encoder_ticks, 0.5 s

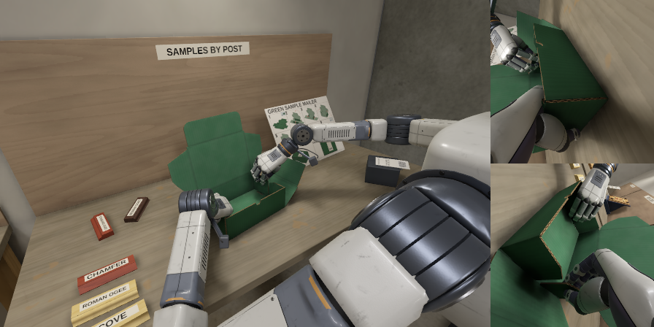R joints 79 25 -86 82 89 -42 -51, 636 20 60, 45 8 -89, -8 100 4, 0, tips 14 39 123, 24 50 125, 4 53 124, -13 57 121, -27 50 110. L joints 22 49 -21 110 63 -59 -61, 566 257 22, 57 15 -80, -22 98 3, 4, tips 11 -36 124, 21 -55 124, 4 -56 125, -12 -56 122, -27 -56 109. Torso joints 669. Base. Camera -16 465 508, 78 -45 -43, -52 -86 -5
2944,2334,1071,2979,3062,1573,1465,0,14,39,123,24,50,125,4,53,124,-13,57,121,-27,50,110,2298,2608,1803,3301,2764,1378,1355,4,11,-36,124,21,-55,124,4,-56,125,-12,-56,122,-27,-56,109,669,0,0,2048

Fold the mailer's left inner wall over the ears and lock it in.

2932,2317,1068,2946,3070,1572,1444,0,20,57,116,19,38,119,4,48,122,-13,56,120,-27,49,109,2267,2604,1804,3266,2793,1427,1289,0,18,-58,115,20,-48,121,4,-51,122,-12,-52,120,-27,-56,109,667,0,0,2048
